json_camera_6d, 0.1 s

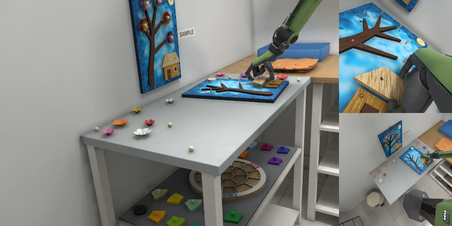R 389 -132 1383, 9 95 31, -87 -7 49, 27, tips 16 18 107, 16 76 108, 7 45 62, -10 42 56. Base. Camera 379, -10 -94 -32
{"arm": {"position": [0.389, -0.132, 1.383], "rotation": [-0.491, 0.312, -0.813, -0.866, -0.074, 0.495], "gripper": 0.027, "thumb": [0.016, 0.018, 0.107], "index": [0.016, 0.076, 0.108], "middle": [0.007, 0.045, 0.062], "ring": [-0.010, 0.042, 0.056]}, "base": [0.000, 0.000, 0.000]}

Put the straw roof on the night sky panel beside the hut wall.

{"arm": {"position": [0.390, -0.132, 1.383], "rotation": [-0.491, 0.313, -0.813, -0.866, -0.074, 0.495], "gripper": 0.012, "thumb": [0.017, 0.034, 0.103], "index": [0.018, 0.061, 0.102], "middle": [0.007, 0.045, 0.062], "ring": [-0.010, 0.042, 0.056]}, "base": [0.000, 0.000, 0.000]}
